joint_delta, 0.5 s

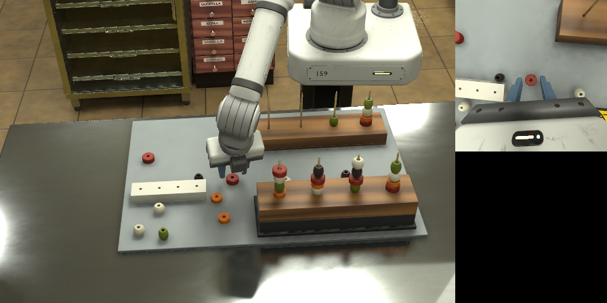R joints 21 49 79 -13 69 -30, 578 -253 946, -35 -10 -93, -27 96 0, 37. Torso joints 554. Camera 1651 -162 1930, -75 -7 -65, -6 100 -4

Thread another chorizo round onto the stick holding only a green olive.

R500516501498483504500
